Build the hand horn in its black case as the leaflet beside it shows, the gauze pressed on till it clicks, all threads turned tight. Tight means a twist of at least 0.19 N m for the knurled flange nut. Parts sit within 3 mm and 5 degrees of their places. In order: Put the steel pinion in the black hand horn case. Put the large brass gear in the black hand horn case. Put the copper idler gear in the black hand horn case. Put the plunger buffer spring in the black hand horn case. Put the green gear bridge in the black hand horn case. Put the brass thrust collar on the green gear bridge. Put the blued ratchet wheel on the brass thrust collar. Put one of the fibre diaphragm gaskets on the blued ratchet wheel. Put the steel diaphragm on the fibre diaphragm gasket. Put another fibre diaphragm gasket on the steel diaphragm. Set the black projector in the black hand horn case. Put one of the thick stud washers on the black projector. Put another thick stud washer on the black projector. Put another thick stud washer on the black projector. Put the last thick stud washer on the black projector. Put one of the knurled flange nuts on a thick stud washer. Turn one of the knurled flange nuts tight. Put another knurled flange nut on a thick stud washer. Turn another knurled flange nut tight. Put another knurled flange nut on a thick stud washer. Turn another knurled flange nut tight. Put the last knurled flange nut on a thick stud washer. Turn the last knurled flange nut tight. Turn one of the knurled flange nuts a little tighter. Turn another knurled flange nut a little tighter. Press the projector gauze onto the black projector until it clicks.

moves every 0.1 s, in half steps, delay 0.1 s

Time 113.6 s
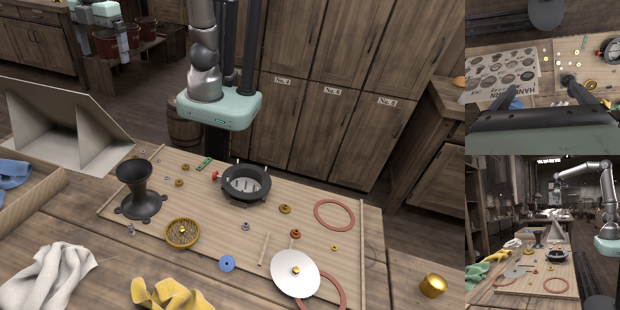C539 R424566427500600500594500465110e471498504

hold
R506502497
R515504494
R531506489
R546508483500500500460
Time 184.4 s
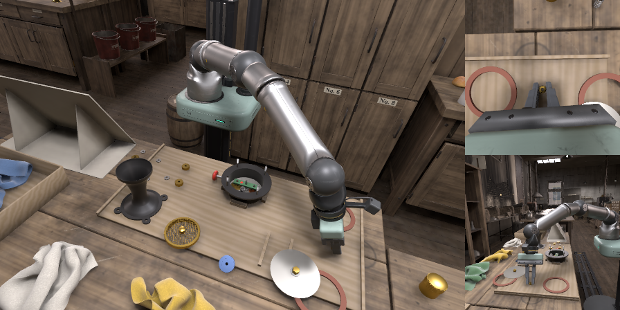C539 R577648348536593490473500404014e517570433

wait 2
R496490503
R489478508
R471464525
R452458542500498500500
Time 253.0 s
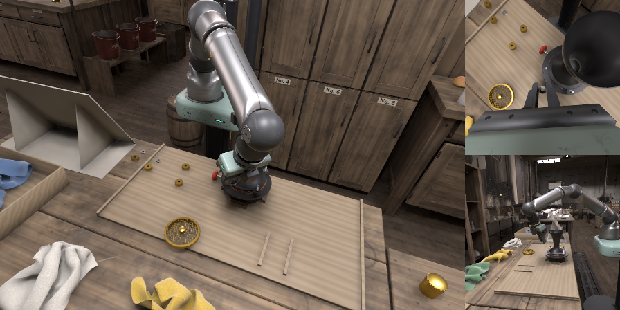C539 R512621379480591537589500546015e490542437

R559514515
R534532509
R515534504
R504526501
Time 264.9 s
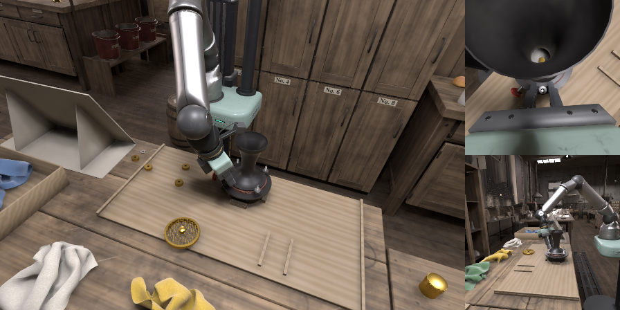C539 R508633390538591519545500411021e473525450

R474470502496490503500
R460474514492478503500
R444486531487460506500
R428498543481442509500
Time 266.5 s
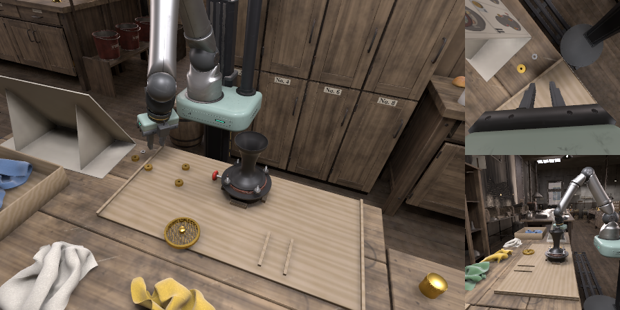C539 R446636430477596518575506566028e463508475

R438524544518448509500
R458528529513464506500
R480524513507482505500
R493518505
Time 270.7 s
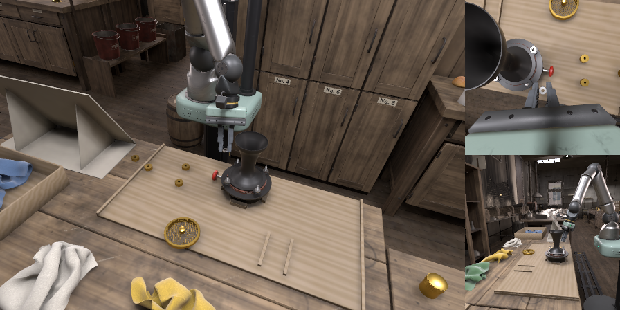C539 R506624411502593464400503502014e469504484

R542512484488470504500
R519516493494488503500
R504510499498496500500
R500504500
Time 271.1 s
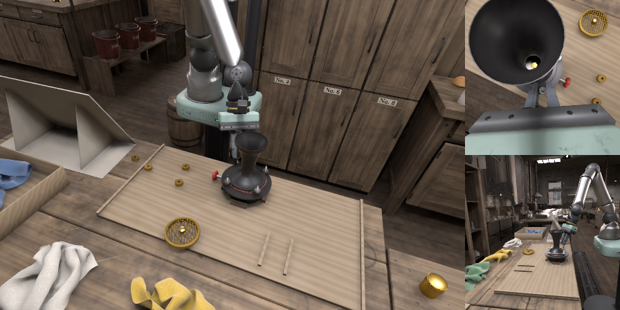C539 R514627408507591458402500482014e473505479

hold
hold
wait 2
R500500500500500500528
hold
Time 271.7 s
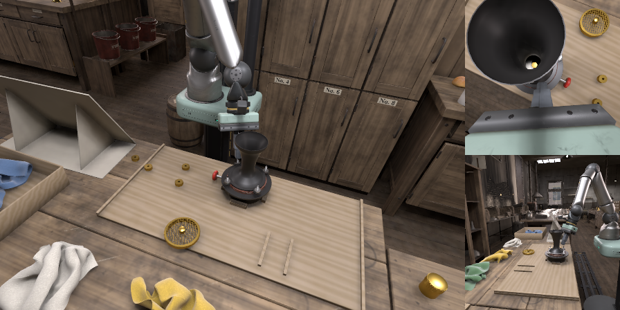C539 R514627408508591458402500482000e473505479

hold
hold
hold
hold
R498490500502504498500
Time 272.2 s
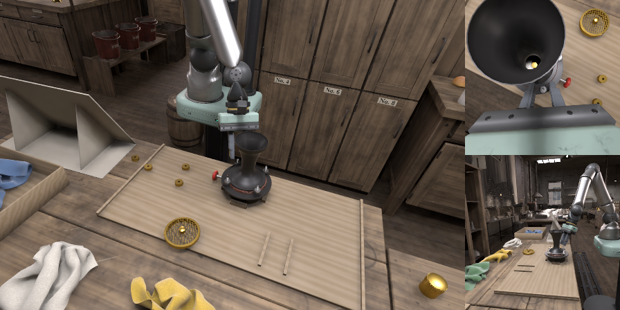C539 R514627408508591458402500482028e473505479

R496482501501510494500
R490480501506528485500
R486484504510546474500
R479494505515564465500
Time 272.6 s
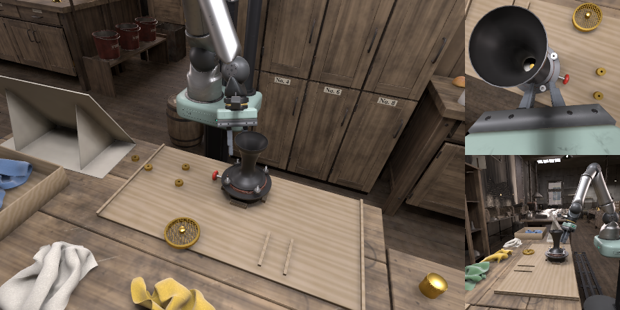C539 R513624408509591460400509498028e472504481

R475504506518578461511
R472510504520584461500
R473510506521584463500
R473508506523584462500
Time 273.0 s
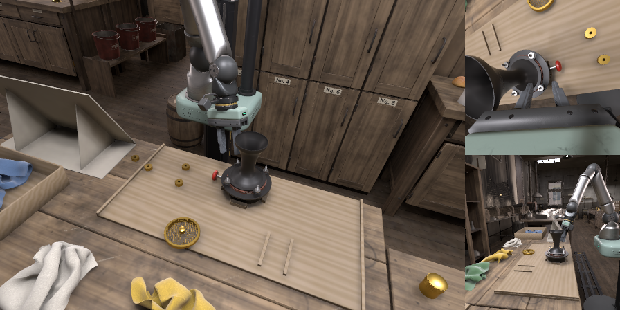C539 R507624409514593466424532556039e468504483

R473508506525584464500
R473508506525584466500
R475508506526584468500
R473508506527584468500
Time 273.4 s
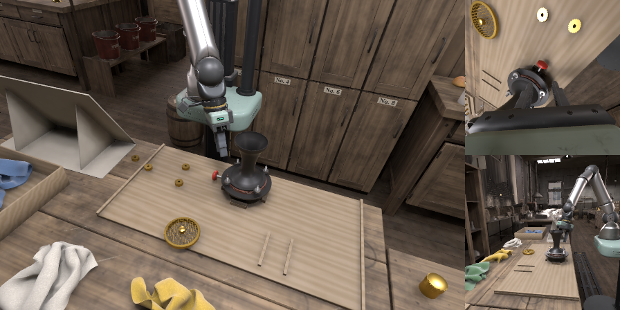C539 R501626411520594472485531594039e463505483

R473508506530584469500
R473510506530584471500
R475510506532584473500
R475508506533584475500
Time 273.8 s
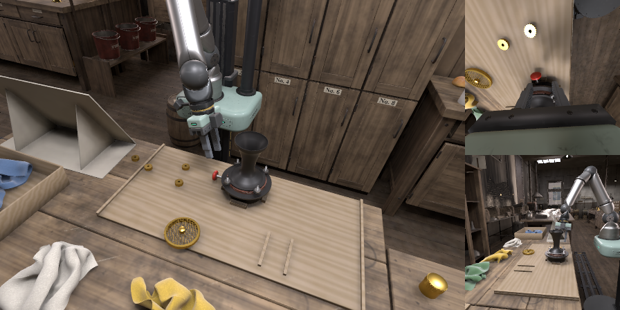C539 R494628412527594480559501581039e459506482

R475508506535584477500
R473508506535584479500
R473508506537584480500
R473508506537584480500
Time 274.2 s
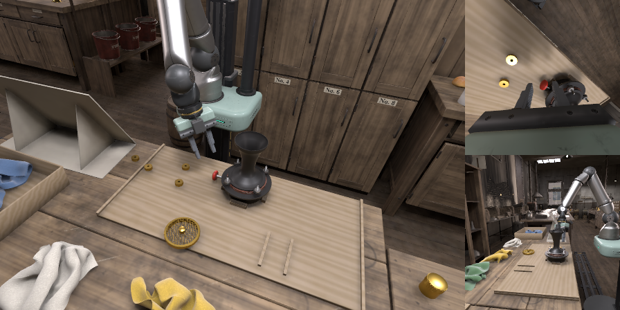C539 R488630414532594487593472524039e459507480

R473508506540582482500
R473508506542582484500
R475510506542584486500
R475510506543584488500
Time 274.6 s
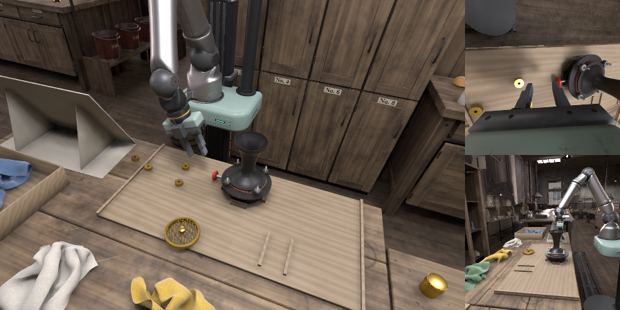C539 R483632415537593493585463463039e459508478

R473508506545582489500
R473508506545582491500
R475510506545580491500
R479518505540568494500
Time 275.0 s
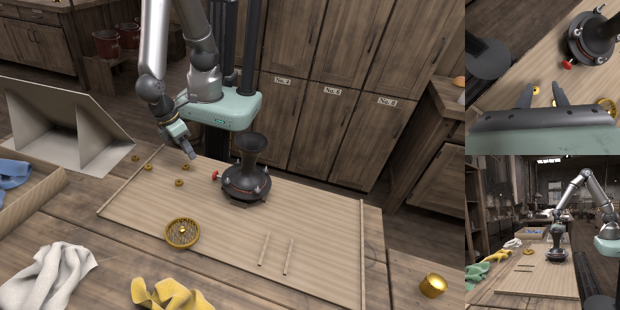C539 R477634416543590500533484407039e459511473

R482524503532552495500
R490526501520532497500
R494522503510514500500
R498512502
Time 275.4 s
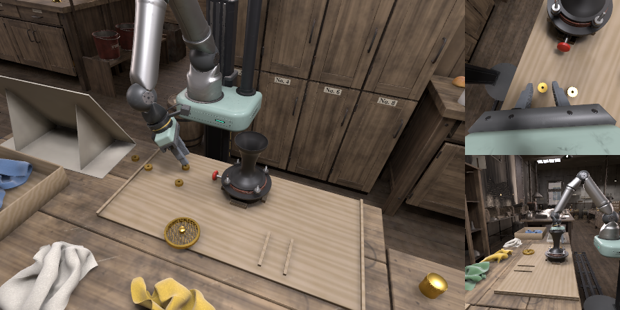C539 R474639417545589503507500400039e458513468

hold
hold
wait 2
R500508500
R500516498
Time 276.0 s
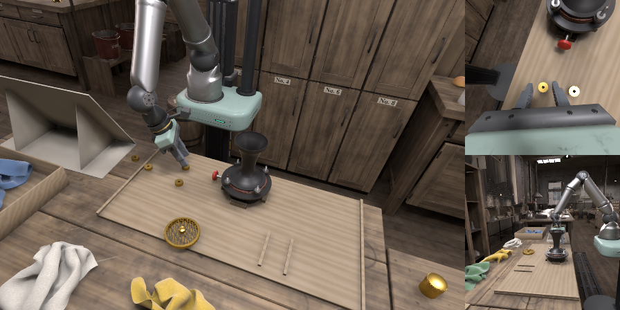C539 R474640417545589503507500400039e458514467

R500524498
R500530500
R500526502
R498518500
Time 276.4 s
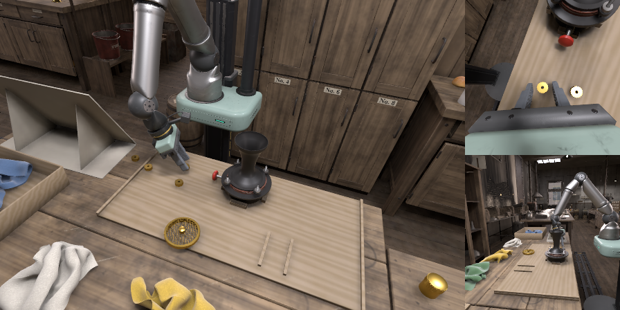C539 R474645417545589504507500400039e456517464

R500508500
hold
R500500500
R500500500500502500461
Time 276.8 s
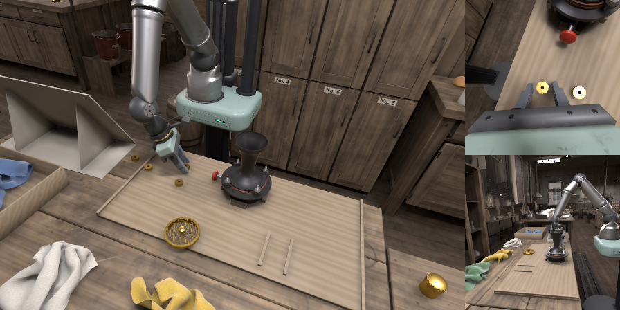C539 R474647417545589503507500400039e455518463

hold
hold
hold
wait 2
R504488499500502500500
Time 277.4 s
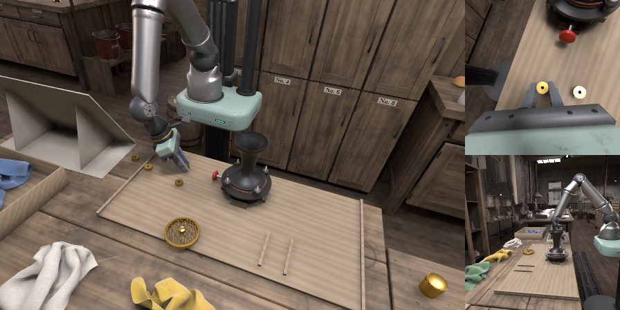C539 R474647417545589503506500400023e455518463

R512474498500508500500
R536460495501524504500
R561448489501540506500
R586442483501554506500
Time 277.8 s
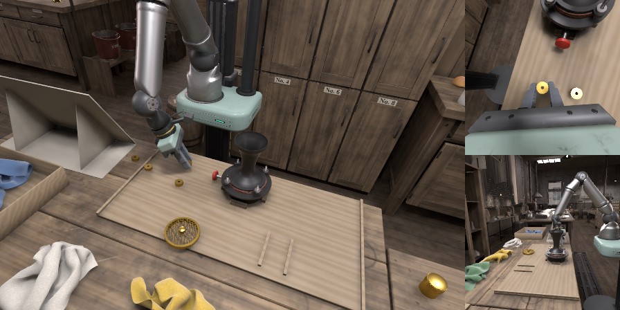C539 R479640416543590497493501400023e463511470

R598444481499566504500
R604446480498570500500
R603450483497570496500
R589466485495560495500
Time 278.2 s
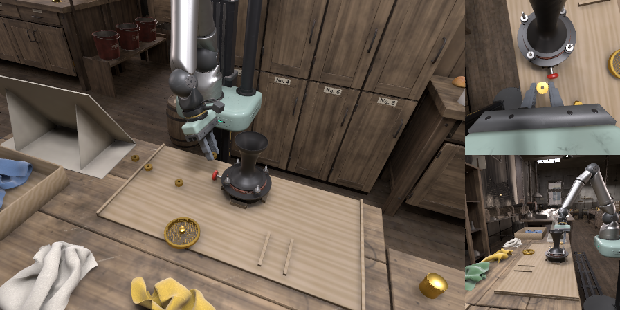C539 R498629412536591480451500413023e475505480

R569482488495546495500
R539500492497528496500
R516510496500512498500
R504508499
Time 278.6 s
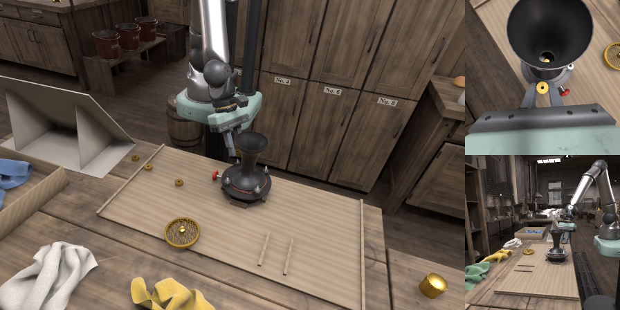C539 R514626409529589465423500436023e483503484

hold
hold
hold
hold
R500502500
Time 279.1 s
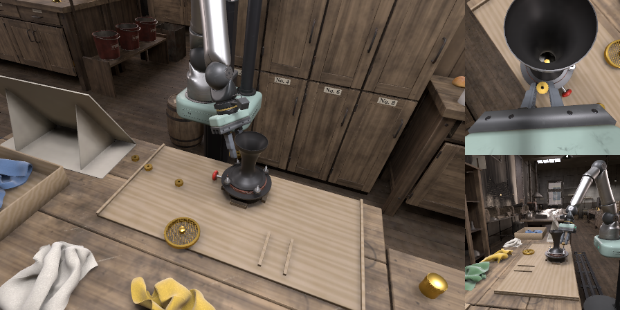C539 R514626409529589465423500436023e483503484

R502506498
R502510498
R500510500
R498508502
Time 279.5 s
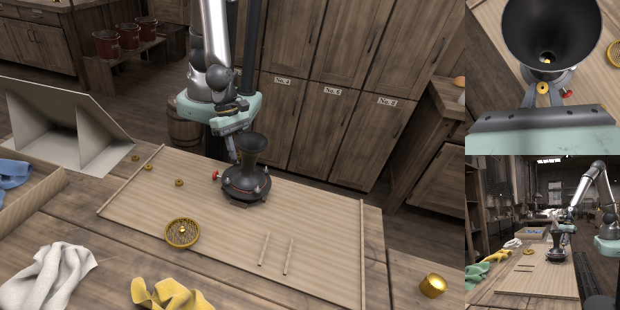C539 R514628409529589465423500436023e483504482

R500496500
hold
hold
hold
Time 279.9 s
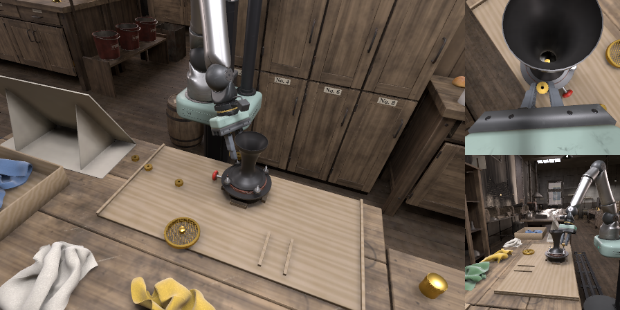C539 R514628409529589465423500436023e483503483

hold
R500500500
R500502500
R500504500
R498504500
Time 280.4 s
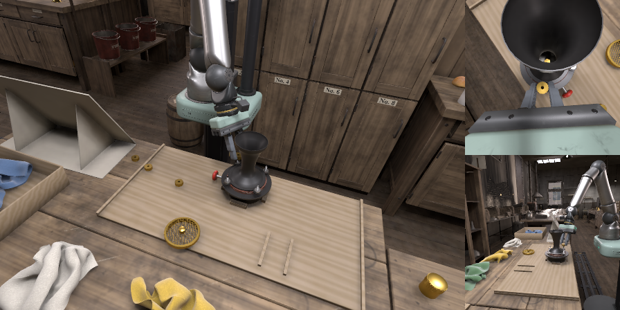C539 R514628409529589465423500436023e483503483

R498502502
R498502502
hold
R498500502500502500500
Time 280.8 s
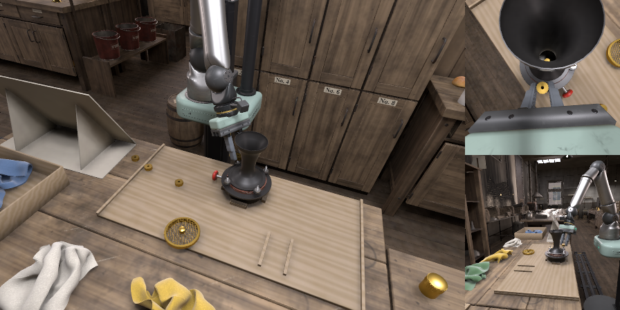C539 R514628409529589465423500436023e482504482

hold
hold
R498502502
R500504500
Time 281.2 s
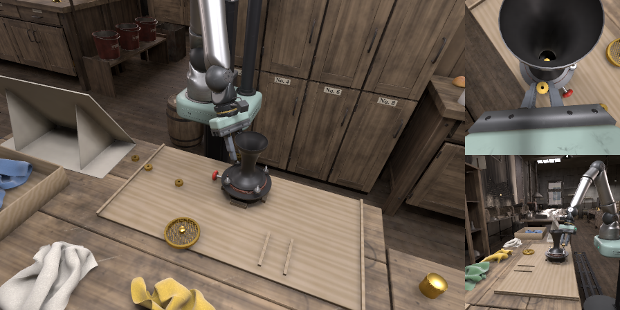C539 R514628409529589465422500437023e482504482

R500508500
R500508500
R500506502
R500506502
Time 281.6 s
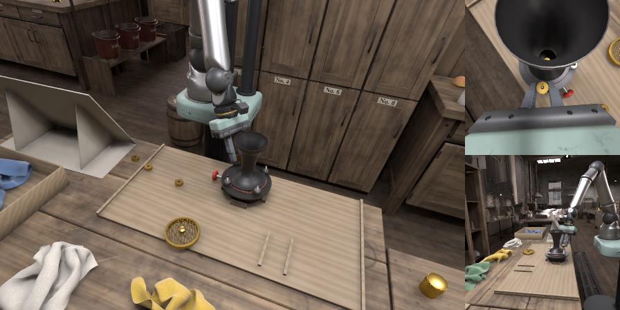C539 R514630409529589465422500437023e481504481

R498506500
hold
hold
R500500500
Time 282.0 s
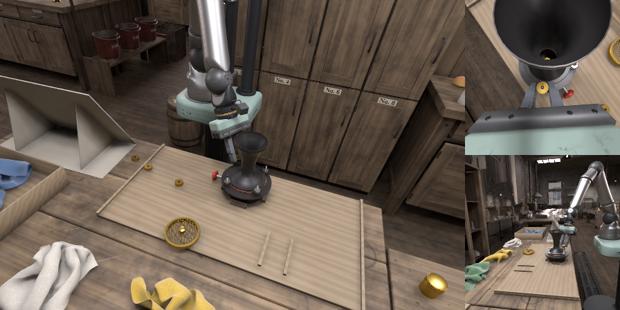C539 R514630409529589465422500437023e481504480

hold
hold
hold
R500500500500500500510
R500500500500500500506
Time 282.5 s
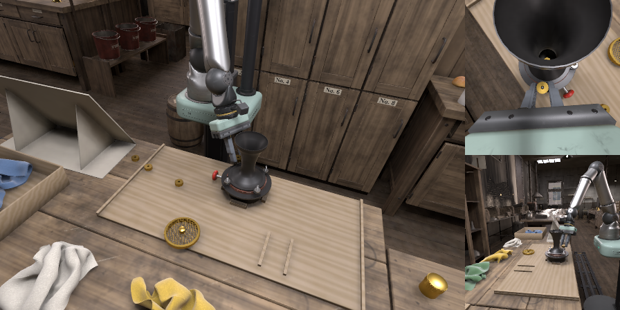C539 R514630409529589465422500437023e481504480

hold
hold
hold
R497502505500510500500
